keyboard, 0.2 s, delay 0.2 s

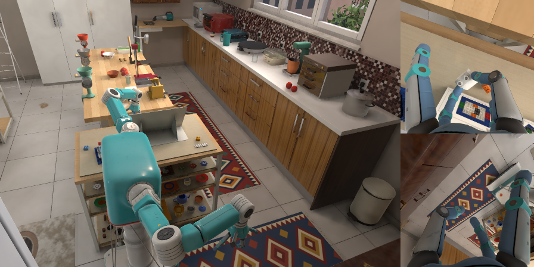R 182 973 655, 1 100 0, -41 0 91, 18, tips 0 -16 123, 95 0 110, 0 16 123, -96 0 108. L -487 1093 1812, -22 98 3, 10 0 99, 25, tips 0 18 122, 83 0 118, 0 -20 122, -76 0 121. Base. Camera 1202, 2 56 83, 100 -4 0

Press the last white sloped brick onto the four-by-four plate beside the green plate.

L> x15 index -2 0 1
